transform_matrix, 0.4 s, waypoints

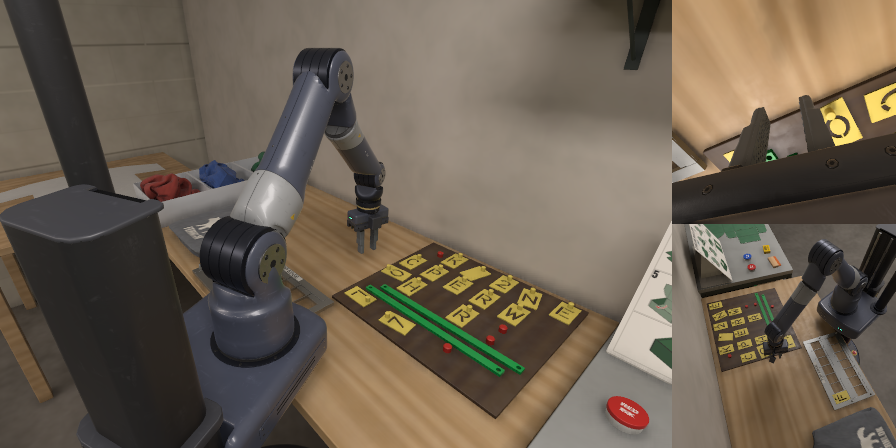R 535 -35 78, -1 0 -100, 83 -56 -1, 32. Base. Camera -352 -372 625, 80 40 -45, 44 -90 -1
matrix: 0.560 0.828 -0.010 0.535 0.828 -0.560 0.002 -0.035 -0.004 -0.010 -1.000 0.078; gripper: 0.032
base: 0.000 0.000 0.000

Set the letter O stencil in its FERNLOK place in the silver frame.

matrix: 0.328 0.945 -0.005 0.549 0.945 -0.328 0.001 -0.097 0.000 -0.005 -1.000 0.059
